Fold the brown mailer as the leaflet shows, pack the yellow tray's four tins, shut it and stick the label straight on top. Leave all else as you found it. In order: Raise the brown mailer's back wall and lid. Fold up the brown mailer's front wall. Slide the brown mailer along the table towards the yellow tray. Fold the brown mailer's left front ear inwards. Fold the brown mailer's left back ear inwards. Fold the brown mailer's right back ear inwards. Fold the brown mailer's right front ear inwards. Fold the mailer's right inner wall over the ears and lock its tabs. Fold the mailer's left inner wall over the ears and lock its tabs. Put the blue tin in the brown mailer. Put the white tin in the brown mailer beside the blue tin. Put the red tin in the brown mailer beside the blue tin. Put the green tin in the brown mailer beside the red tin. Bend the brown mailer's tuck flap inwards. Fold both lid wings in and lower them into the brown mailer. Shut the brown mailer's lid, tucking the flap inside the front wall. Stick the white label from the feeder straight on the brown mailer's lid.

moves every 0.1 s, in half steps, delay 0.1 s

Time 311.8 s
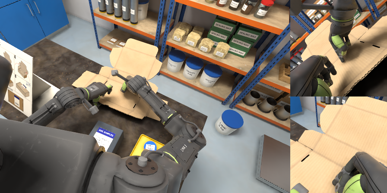C553 R482670387456590502524510597000t521544580i518545623m506544574r490540566l478539560e546628303 L463663369515597520444525421032t516486608i516423608m506456574r490460566l479461560e380653304

L522484551494500505500t499496498e520474569
L521494552e513474559
Ri498507502 L519504549502498499500e513482538
Ri498509503 L517512545506498495500t498497498
L515518537508500494500
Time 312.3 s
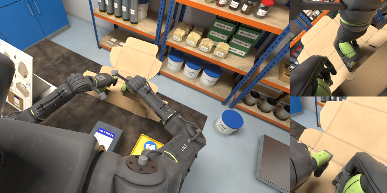C553 R482670387456590502524510597000t521543580i518545624m506544574r490540566l478539560e546628303 L468662382513598518444522420029t516484607i516423608m506456574r490460566l479461560e386647318

L511524530508500494500
Ri498508502 L508526523509500495500
L506532520509500495500
L501526511502500499500
Ri499500500 L496506497493500504500t501501500
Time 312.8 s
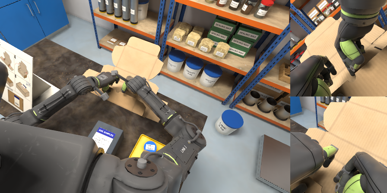C553 R482669387456590503524509597000t521544580i516553626m506544574r490540566l478539560e546628303 L471664386518595524445530422027t514481606i516423608m506456574r490460566l479461560e387647318

Ri500499500 L489486479489500508500
L479476455490500507500t502503501
Ri500501500 L471480441493500504500
L473492440498500501500t502502500
L465488451502500499500t501502500
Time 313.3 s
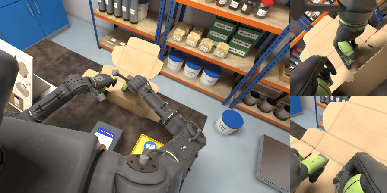C553 R483670388456590502524509597000t521544580i517549625m506544574r490540566l478539560e546628303 L466660377513598517443521420029t516483607i516423608m506456574r490460566l479461560e384648317

Ri499504501 L449470468t500501500
Ri498505501 L435452480498500501500
L433446483496500502500t499500500
Ri500499500 L445456486
Ri500498500 L471476492
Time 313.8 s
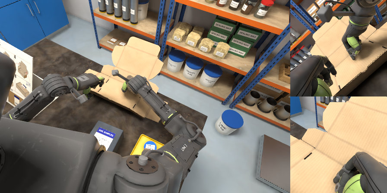C553 R482670388456590502524509597000t521544580i517551625m506544574r490540566l478539560e546628303 L452651370513598517444522420029t516484607i516423608m506456574r490460566l479461560e373647314

hold
Ri500498499
hold
Ri500498499
Ri499502501
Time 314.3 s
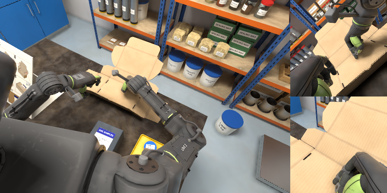C553 R482670388456590502524509597000t521544580i518546624m506544574r490540566l478539560e546628303 L450649369513598517443521420029t516484607i516423608m506456574r490460566l479461560e371646314

hold
Ri499502501 Lt508495503i500494502m500500504
Ri499501500 Lt534479503i501474507m499495525r500502510l500500502
Ri499502501 Lt550458493i503454503m497457550r497481544l498496524
Ri499503501 Lt546441478i506445488m498404533r493432552l489467544
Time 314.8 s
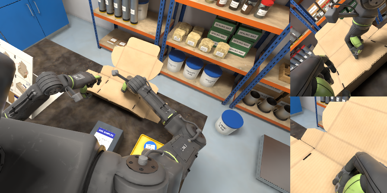C553 R482670388456590502524510597000t521544580i518546624m506544574r490540566l478539560e546628303 L450649369513598517443521420028t547467611i516398615m505451601r490462581l477462565e371646314

Lt518436467i508463485m499397502r493399523l484429532
Lt493450471i508481488r495416494l485422503
Ri499504501 L497498499t487470479i505495496m501484490r499459481l488455489
Lt488489495i503501502r500489491
Lt492503508i502511510m500539520r501513508l499502501
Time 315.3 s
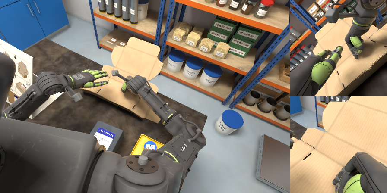C553 R482670387456590502524510597000t521544580i518546624m506544574r490540566l478539560e546628303 L450649369513598517443521420026t562398573i526360600m504355609r483361603l462385592e371646314

Lt489513517i503518514m501588504r504567515l504533513
Lt482519518i502527518m501600461r507600482l513570495
Ri499505501 Lt479516510m501569442r506583449l516572465
Lt482511505r504538441l506545452
Ri499506502 Li500505502r501505466l504512467
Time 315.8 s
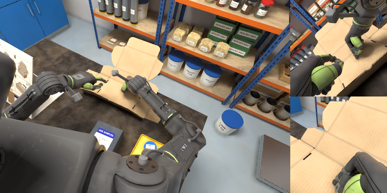C553 R482670387456590502524510597000t521544580i518545624m506544574r490540566l478539560e546628303 L450649369513598517443521420000t536418593i529388621m505461572r490464570l475464568e371646314

Lt498503501i500502501m500500493l504499488
L500498500498500501500t500503501m500499495l502499495
Ri498506502 L498488522480496506500
Ri498507502 L494476548459494512500t500502500
L496472561448494516500
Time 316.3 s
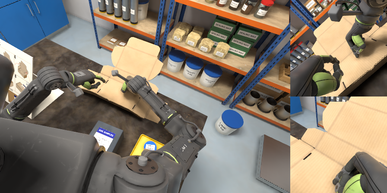C553 R482670387456590502524509597000t521544580i517547624m506544574r490540566l478539560e546628303 L449648372509599507444511418000t533422595i529390621m505460564r490463559l478463554e373645317

L496482556446494517500
L495510539464496512500t499500500
Ri499506502 L497540520487498505500
L498566505
Ri498507502 L499576503
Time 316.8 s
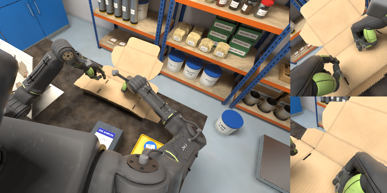C553 R482670387456590502524510597000t521544580i517546624m506544574r490540566l478539560e546628303 L448651382499597476447479418000t532422594i529390622m505460564r490463559l478463554e384636333

Ri498508502 L499570503
L499554503
R496514493i498508502 L500540500
R496510493i498509502 L500534500
R497508495i498509502 L499520498
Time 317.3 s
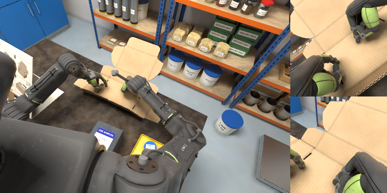C553 R482670387456590502524510597000t521544580i517547624m506544574r490540566l478539560e546628303 L449667382500597476448479417000t532422594i529390622m505460564r490463559l478463554e382641327

Ri498509502 L496510497498500501500
Ri498509502
R498510496
hold
R505510493i498509502 L505508493i499499499
R514510488 L516508487
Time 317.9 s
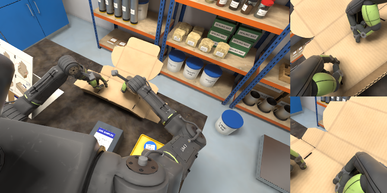C553 R482670387456590501523510597000t521544580i517549625m506544574r490540566l478539560e546628303 L449667382501597478447481417000t532422594i529391622m505460564r490463559l478463554e382642326

R530510480 L528508481i500498499
R544510472 L540508472i502500500
R554510465497502499500 L551508464e528502501
R561510461 L558506461496504502500i503501501e520492512
R566510459 L564506458e517484523
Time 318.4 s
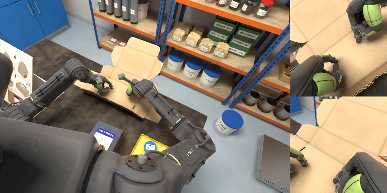C553 R490670381455589502524510597000t521544580i517550625m506544574r490540566l478539560e552627297 L458668377501597478448482417000t532422594i527387620m505460564r490463559l478463554e386643326

R568512458i498507502 L565506457495504503500i504503501e525486523
R569512455496502497500 L565506457i503505502e540494511
R571512454i499506502 L565506455i504506503
R571512454496502497500i499505501 L566506454496504502500
R571512454497502499500i499504501e540462447 L566506454i502507503
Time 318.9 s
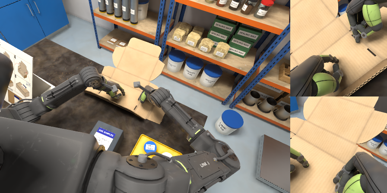C553 R509669370456590502525510596000t521544580i517550625m506544574r490540566l478539560e566619281 L476668366501597478446482418000t532422594i530387621m505460564r490463559l478463554e396641329

R569512455497502499500e537458449 L565506457i502507502
R569512455e532456449 L564506458496504505500i501507502
R567512456496502497500i499504501 L562506459e548486506
R566512459i499504501 L558508460e537478519
R561512461496502497500i499503501 L553508463i499504501e533474524
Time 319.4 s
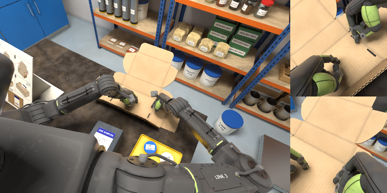C553 R525669360455589503527510596000t521544580i517549625m506544574r490540566l478539560e574608269 L493667356500597477445481419000t532422594i531390621m505460564r490463559l478463554e408639329

R557512463i499502501 L548508466i499504501e533474519
R549512468i499502501 L542508472496502502500i498504501e529474516
R542512472i499503501 L533508476e524476517
R534510478497502499500i498505501 L524508481e521480514
R527510482 L517508484i498504501e519484510
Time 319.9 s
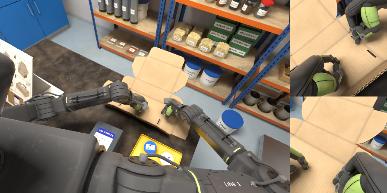C553 R536669353455589504528510596000t521544580i517547624m506544574r490540566l478539560e578599262 L504668350501597478444482419000t532422594i530391621m505460564r490463559l478463554e414632334

R518510486
Ri498507502 L500506496496500505500i498504502
Ri498507502 Li498503502
hold
L495506498i498503501
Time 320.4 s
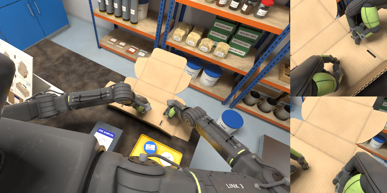C553 R537669352455589504528510596000t521544580i517547624m506544574r490540566l478539560e578598261 L505667349501597477443482420000t532422594i529391622m505460564r490463559l478463554e415631335

L495480498e503478519
R506508495 L496444500i497503501e503450541
R501490497 L495418503i499499500e501432554
R492466502 L487416505i501497499e493432551
R467460519 L463430515490496494500e465456541
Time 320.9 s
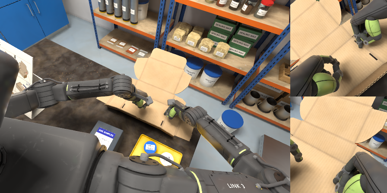C553 R538668352455590503528511595000t521544580i517551625m506544574r490540566l478539560e578597260 L505656349499597476444480420000t532422594i527393622m505460564r490463559l478463554e415623342

R441476533i500498499 L437446526480492488500
R424492544499502498500i501497499 L418460538476488483500
R419496549i500497499 L410466543473488483500
R429504542i500501500 L407470542472488481500
R442512532 L410472540475488482500
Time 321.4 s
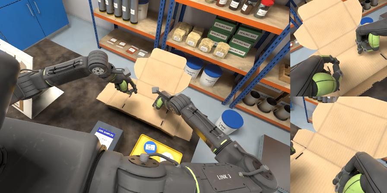C553 R520665363456590502529511595000t521544580i517546624m506544574r490540566l478539560e573610273 L484643359516589457448470420000t532422594i528391622m505460564r490463559l478463554e392620348

R466526518 L439480525483492489500
R487536505i500502501 L475490508493496495500
R498528496i500502501
hold
R497510495i499503501
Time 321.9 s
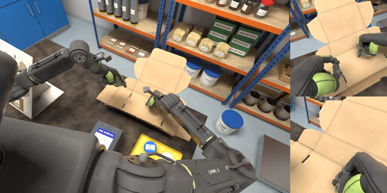C553 R516670366456590503529511595000t521544580i518545623m506544574r490540566l478539560e569616276 L477640362523584451450467420000t532422594i528391622m505460564r490463559l478463554e384621346

Ri499504501
hold
Ri499506502
R500510491i499504502
R507510487
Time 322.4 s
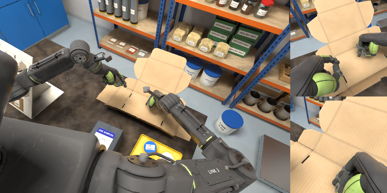C553 R516670366456590504529510595000t521544580i518544623m506544574r490540566l478539560e569616276 L477640362523584451450467420000t532422594i528391622m505460564r490463559l478463554e385621346

R518510484
R531510477i498507502
R542510472i498507502
R549510468
R553510468
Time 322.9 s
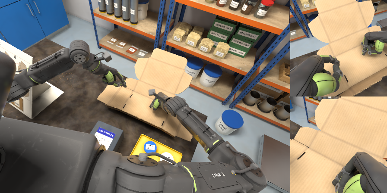C553 R522670362456590504529510595000t521544580i518545623m506544574r490540566l478539560e572612272 L476640362523584451450467420000t532422594i528391622m505460564r490463559l478463554e385621346

R554510465i498507502
R554510465497502499500
R550510467i498508502
R545510470
R536510474
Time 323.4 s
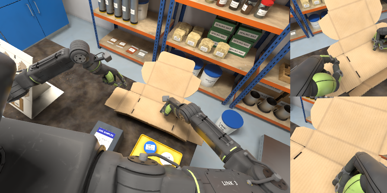C553 R535670356455589504530510595000t521544580i518545623m506544574r490540566l478539560e576603264 L477640362523584451450467420000t532422594i528391622m505460564r490463559l478463554e385621346

R526510480i498509503
R515510485
Ri498509503
Ri498511503
hold
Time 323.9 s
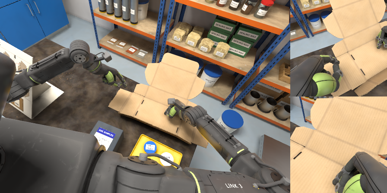C553 R539670353455589504530510595000t521544580i518546624m506544574r490540566l478539560e578599261 L477640362523584451450467420000t532422594i528391622m505460564r490463559l478463554e385621346

Ri498509503
Le518522486
Le535542473
Ri498511503 L501500497e543548466
Le545544465
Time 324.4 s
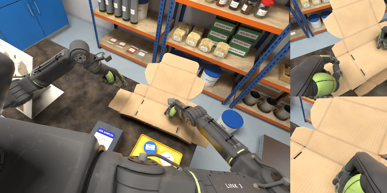C553 R539670353455589504530510595000t521544580i517546624m506544574r490540566l478539560e578599261 L477640362523584451450467420000t532422594i528391622m505460564r490463559l478463554e388625344

Ri497512503 Le544538468
hold
hold
Ri497512503
hold
Ri497512503
